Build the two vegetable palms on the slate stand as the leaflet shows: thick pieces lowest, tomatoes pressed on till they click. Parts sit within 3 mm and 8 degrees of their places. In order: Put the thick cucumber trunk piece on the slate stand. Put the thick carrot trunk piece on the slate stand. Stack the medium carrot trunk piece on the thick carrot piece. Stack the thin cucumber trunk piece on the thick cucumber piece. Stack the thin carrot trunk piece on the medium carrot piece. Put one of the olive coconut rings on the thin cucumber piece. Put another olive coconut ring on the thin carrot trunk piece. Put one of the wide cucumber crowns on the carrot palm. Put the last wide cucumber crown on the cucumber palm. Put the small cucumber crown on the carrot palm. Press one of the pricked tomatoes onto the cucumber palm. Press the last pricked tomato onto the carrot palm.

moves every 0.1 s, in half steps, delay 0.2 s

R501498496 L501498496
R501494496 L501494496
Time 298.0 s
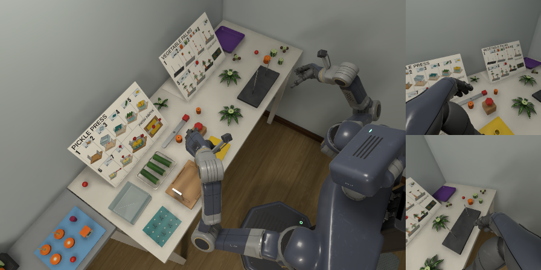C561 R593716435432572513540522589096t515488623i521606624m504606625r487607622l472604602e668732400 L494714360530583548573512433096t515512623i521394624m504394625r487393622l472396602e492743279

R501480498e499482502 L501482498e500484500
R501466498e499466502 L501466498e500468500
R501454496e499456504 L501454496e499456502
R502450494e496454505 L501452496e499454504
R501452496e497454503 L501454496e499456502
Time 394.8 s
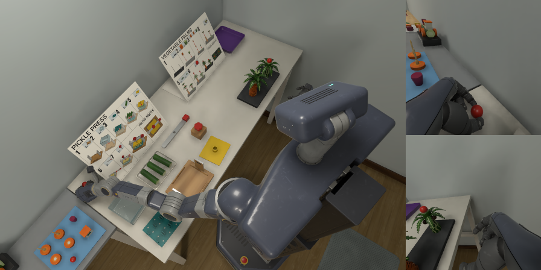C561 R607760449448568551570500571040t515509625i515584625m506544574r490540566l478539559e578763346 L346789344458572556580500560012t516473625i515436626m507457573r490460565l478461559e462743304

L502496499m500500497r500500497
L502488499t501488497i502511497m500500497l500500498
L501474498500502500500t501481495i503518494m500500497r500500497l500500498
L501458498500510500500t501481494i503519493m500500497l500499498
L503442497500518500500t501481494m500500497r500499497l501499498
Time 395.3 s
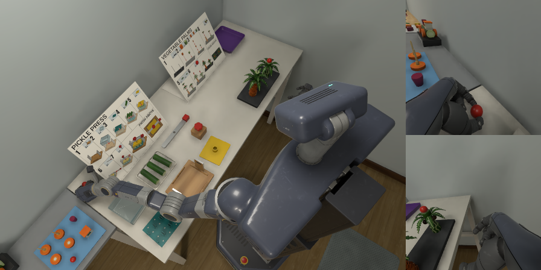C561 R607760449448568551570500571040t515509625i515584625m506544574r490540566l478539559e578763346 L346787344459572556580500559011t516472624i516436625m507456568r490460561l479461556e462743304

L510422495500524500500m500500497l501499498
L518406495500528500500t502479493i503521493m500500497r500499498l500499498
L528400498500530500500t502475491i504524491m500499498r500499498l500500498
L535400502500528500500t503471489i505528488l500499498e492496469
L541402503500526500500t503468487i506532485m500499499r499499499
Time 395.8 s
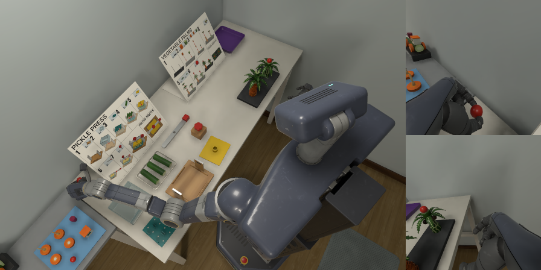C561 R607760449448568551570500571040t515509625i515584625m506544574r490540566l478539559e578763346 L350766343472572563592500540010t516471624i515436625m507456564r490459557l479459552e462744297

L546404505500526500500t504464484i507535482r499499499l500499499
L555408512500524500500t505461481i507538479r500499499
L560412515501522498500
L565416519501520498500r500499500
L569422522500520500500
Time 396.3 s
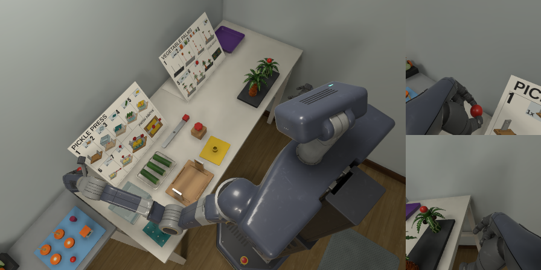C561 R607760449448568551570500571040t515509625i515584625m506544574r490540566l478539559e578763346 L364741346487573568598500519009t515470624i515437625m507455563r490458556l478458551e461743292

L574428526500518500500
L579434529501518498500e494492498
L582440534501516498500e494492500
L583446537501516498500
L586452542501514498500
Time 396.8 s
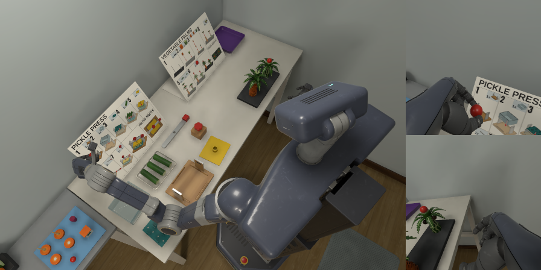C561 R607760449448568551570500571040t515509625i515584625m506544574r490540566l478539559e578763346 L384722353498573569600501502009t516470624i515437625m507455563r490457556l478458551e460742292

L587456544501514498500
L589462546500514500500
L588466548500512500500
L590470549501510498500e496494522
L589474551501510498500t504465484i507536482
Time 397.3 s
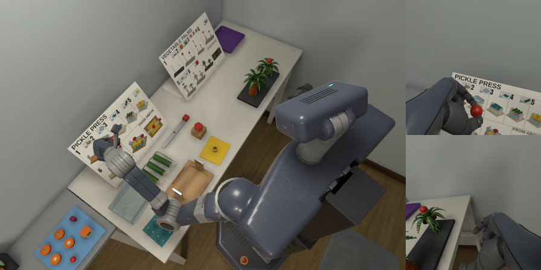C561 R607760449448568551570500571040t515509625i515584625m506544574r490540566l478539559e578763346 L409711365507573568599501489009t516470624i515437625m507455563r490457556l478458551e459741297

L589480551500510500500t505464483i508537481
L591484551500510500500t505462481i508538479
L591486553500510500500t504465484i507535482
L590490555500510500500t503472489i506529487m499500499r500499499e502490538
L588494555501508498500t502478492i504523491e503490538
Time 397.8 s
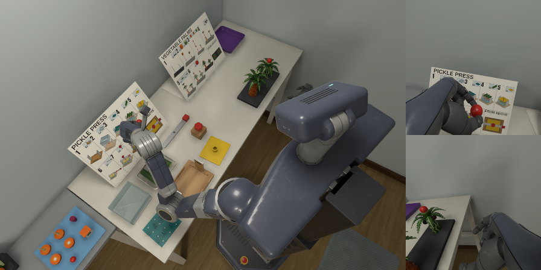C561 R607760449448568551570500571040t515509625i515584625m506544574r490540566l478539559e578763346 L431706378513573567598500481009t516470624i515437625m507455563r490457556l478458551e459740304

L588496555501508498500t502480494i504521493r500500499e508490544
L590498555500508500500t501481494i503520493e511490547
L590500555500508500500t501482494i503519493e513490548
L588502557500508500500e517492551
L588506557500508500500m500500501e519492549
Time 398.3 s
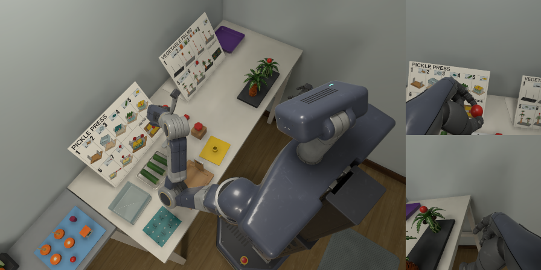C561 R608760449448568551570500571040t515509625i515584625m506544574r490540566l478539559e577762346 L458705395519573566596500473010t516471624i515437625m506455562r490457555l478458551e462737318

L588508557500506500500e523490550
L586508556500506500500e525490549
L585510558502506501500e528492548
L585514558502506501500e532492547
L585516558500506500500e535490545
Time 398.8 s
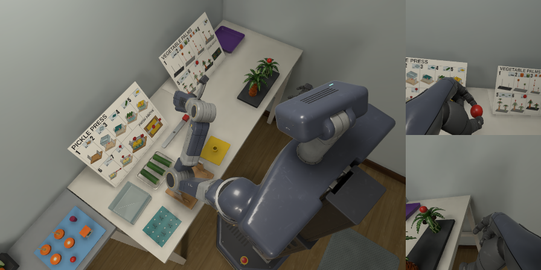C561 R608760449448568551570500571040t515509625i515584625m506544574r490540566l478539559e578763346 L482708412522573565594500467011t516472624i515437625m506455562r490457555l478458551e469734332

L585516558501506498500e536490542
L583518557502506499500e540490541
L581520557502506501500t502479493i504520492e541490539
L581520557500506500500e543486539
L581520557500506500500t502475491i504524490e545486538
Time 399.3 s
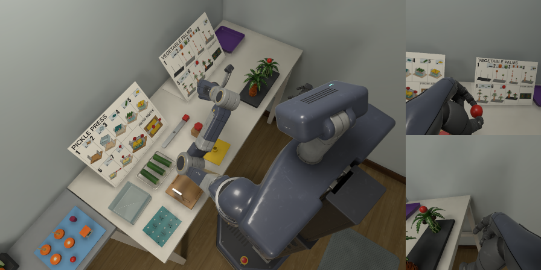C561 R608760449448568551570500571040t515509625i515584625m506544574r490540566l478539559e578763346 L506713429526572564592500462010t516471624i515437625m506455563r490457555l478458551e479731344

L581524557502506501500t503471489i504528488e548486535
L581524557502504501500t503467486i505531485e549484533
L579526558501506498500t504464484i507534483e551482532
L577528558501506498500t505460481i508537480e554482530
L577528558502506501500t505461481e556478529
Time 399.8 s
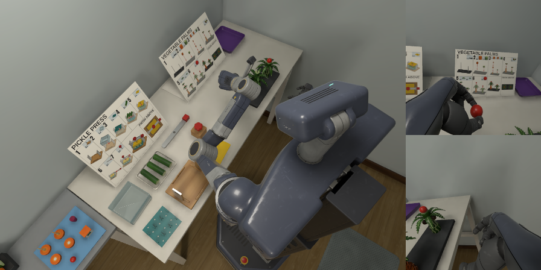C561 R608760449448568551570500571040t515509625i515584625m506544574r490540566l478539559e578763346 L529720446530573562590500457010t516471624i516437625m506455563r490457555l478458551e493726354

L577528558502506501500e559476526
L577530558502508499500e562474524
L575532557502508499500
L568532553502508501500
L558530546500510500500
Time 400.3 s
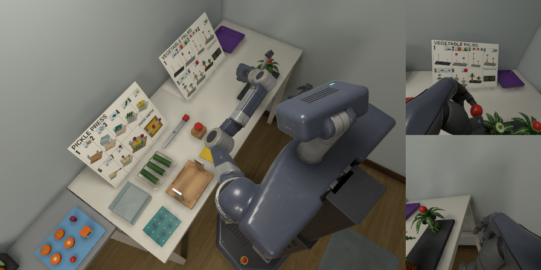C561 R608760449448568551570500571040t515509625i515584625m506544574r490540566l478539559e577763346 L551729462534572560587500451009t516470624i515437625m506455563r490457555l478458551e510720361

L537522530501510498500
L519512514502508499500
hold
L498498499500502500500t503468487i506532485m500500499
L499498498t502476491i505525490m500499498r499499499l500499499
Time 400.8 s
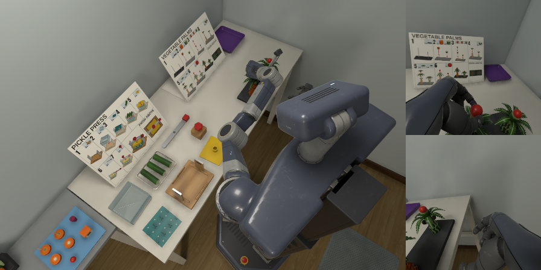C561 R608760449448568551570500571040t515509625i515584625m506544574r490540566l478539559e577763346 L560735470538572558584500445009t516470624i515437625m506455563r490457555l478458551e519716363

Lt501482495i503518494m500499499
Li501519493
Lt503482494m500500501r500500501l500501501
hold
hold
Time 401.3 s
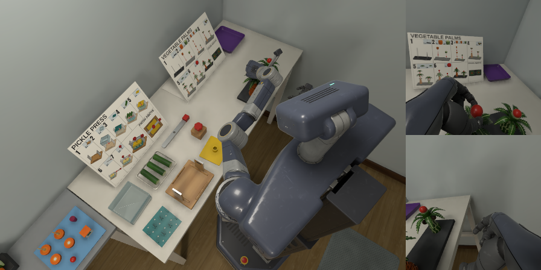C561 R608760449448568551570500571040t515509625i515584625m506544574r490540566l478539559e577763346 L560735470538572558583500445011t515472624i516437625m506454562r489456555l478457550e519716363

hold
L496506499
L494512500
L494516498
L499516498
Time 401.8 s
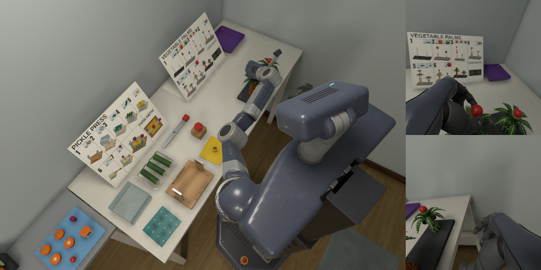C561 R608760449448568551570500571040t515509625i515584625m506544574r490540566l478539559e577763346 L560736471538572558583500445011t516472624i516437625m506454562r490456556l477458551e519716363

L501516496
L501516496
L499514498
L499514498
L499520498t502477492i503522492l501500500
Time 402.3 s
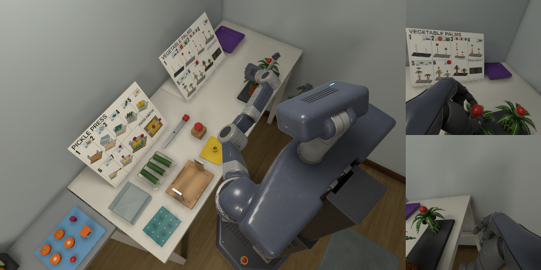C561 R608760449448568551570500571040t515509625i515584625m506544574r490540566l478539559e577763346 L560740471539572558583500445011t517471624i516437625m506454562r490456556l477458551e519718362

L499524498t502473490i504526489
Lt502469488i505529487
L499520498t501466485i506533484
L499518498t500463483i507535482
Lt500462482i508537480
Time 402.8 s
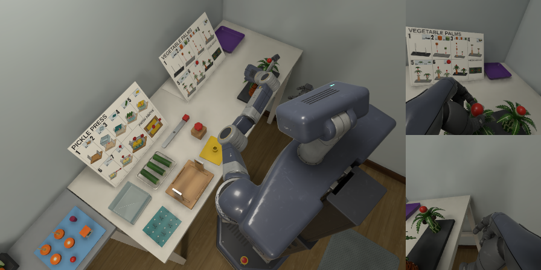C561 R608760449448568551570500571040t515509625i515584625m506544574r490540566l478539559e578763346 L560741471539571559583500444009t520470624i516437625m506454562r490456556l478458551e519719362

L499516498t499470488i505529487
L499508498t499490497i501511497
L499502498t500501500i500499500
L499498498t500502500i500498500
L499498498t500502500i500497500
L499494498t500503500i500496500
Lt498509500i500491500m500501505r500502503l501502504
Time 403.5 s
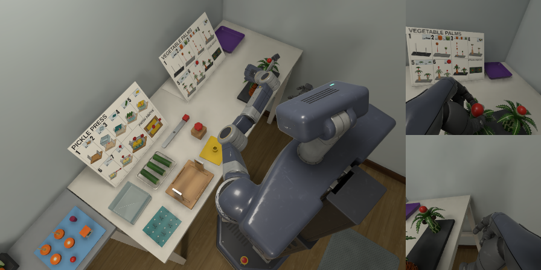C561 R608760449448568551570500571040t515509625i515584625m506544574r490540566l478539559e578763346 L560741471538572558583500445014t520473624i516435625m506454562r490456556l478458551e519719362

Lt496510500i500491500m500501506r501504504l500501503
L499492496t496506500m500502508r500501504l501502506
L495480488m500501507r500502504l500501503
L486470475502498499500t499503500i500496500r500502503l500500503e473504500
L474466455502494499500t499511500i499488500m500500503r500502503l500500502
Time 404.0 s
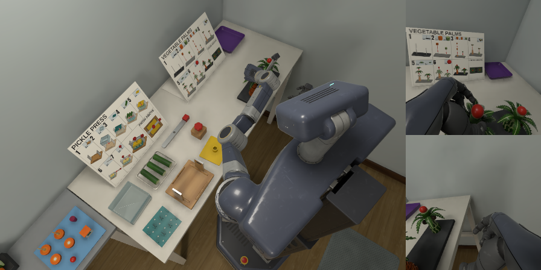C561 R608760449448568551570500571040t515509625i515584625m506544574r490540566l478539559e577763346 L559740471538572558583500445028t516483624i515425625m506456570r490459560l478460556e518718362

L461468434502490499500t499512500i499487500r500500502
L451474419505490497500i500491500r500500502
L445478411505490497500r500499502l501500501
L446482414e442542464
L451486423502498499500e447534466
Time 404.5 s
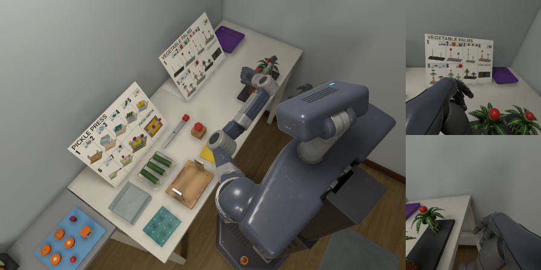C561 R608760449448568551570500571040t515509625i515584625m506544574r490540566l478539559e577762346 L549732455535569563587500451046t515495624i515412625m506457574r490461564l478461558e504729356

L463490441
L476494462
L489498480
hold
hold
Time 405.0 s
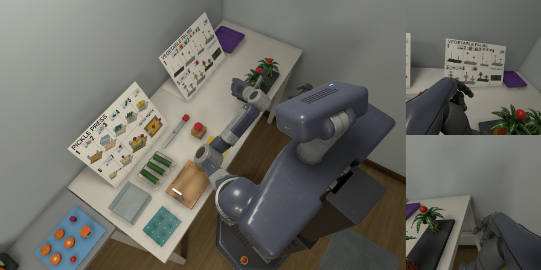C561 R608760449448568551570500571040t515509625i515584625m506544574r490540566l478539559e578763346 L539729440535568565588500453047t515496624i515411625m506457574r490460566l479460559e495735349

hold
hold
hold
hold
hold
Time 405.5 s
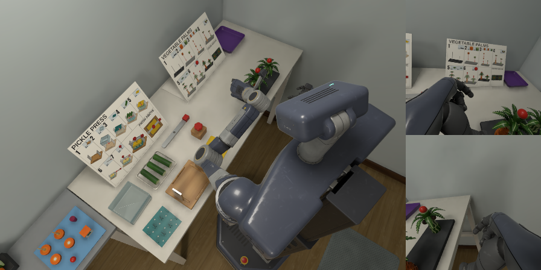C561 R608760449448568551570500571040t515509625i515584625m506544574r490540566l478539559e578763346 L539729439535568564588500452047t515496624i515411625m506457574r490460566l479460559e495735349

hold
hold
hold
hold
hold
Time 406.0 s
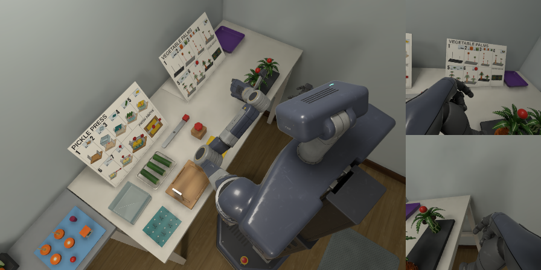C561 R608760449448568551570500571040t515509625i515584625m506544574r490540566l478539559e578763346 L539729440535568564588500452047t515496624i515411625m506457574r490460566l479460559e495735349

done
